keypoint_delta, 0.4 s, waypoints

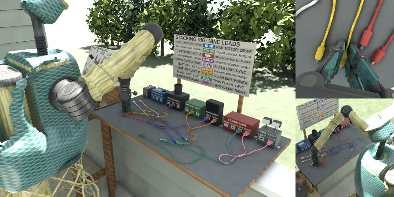R -168 720 1545, 1 100 0, -38 0 -92, 12. Base. Camera 739, -1 38 92, 100 2 0

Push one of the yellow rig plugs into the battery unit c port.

R500478500496500489505500511
